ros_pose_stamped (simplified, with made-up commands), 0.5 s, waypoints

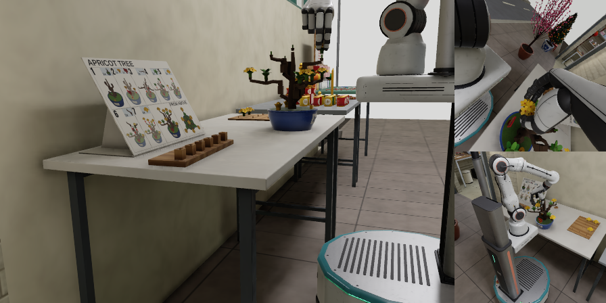R 320 2 1049, 4 -1 -100, -14 99 -1, 43, tips 21 31 177, 34 94 179, 9 97 178, -15 61 79, -31 60 72. Base. Camera 70 1471 945, 39 -90 -19, -92 -39 -2
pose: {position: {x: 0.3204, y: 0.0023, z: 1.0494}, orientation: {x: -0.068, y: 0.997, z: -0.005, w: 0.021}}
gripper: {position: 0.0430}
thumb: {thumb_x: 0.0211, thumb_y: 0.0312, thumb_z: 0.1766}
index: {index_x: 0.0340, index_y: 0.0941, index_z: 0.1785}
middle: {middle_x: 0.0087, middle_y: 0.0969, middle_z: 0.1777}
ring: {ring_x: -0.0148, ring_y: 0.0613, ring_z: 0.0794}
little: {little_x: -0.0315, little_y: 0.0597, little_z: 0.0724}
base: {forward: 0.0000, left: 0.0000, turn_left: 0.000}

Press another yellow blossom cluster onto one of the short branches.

pose: {position: {x: 0.3206, y: 0.0028, z: 1.0405}, orientation: {x: -0.069, y: 0.997, z: -0.006, w: 0.022}}
gripper: {position: 0.0282}
thumb: {thumb_x: 0.0242, thumb_y: 0.0603, thumb_z: 0.1695}
index: {index_x: 0.0322, index_y: 0.0788, index_z: 0.1736}
middle: {middle_x: 0.0083, middle_y: 0.0846, middle_z: 0.1735}
ring: {ring_x: -0.0142, ring_y: 0.0606, ring_z: 0.0802}
little: {little_x: -0.0308, little_y: 0.0596, little_z: 0.0724}
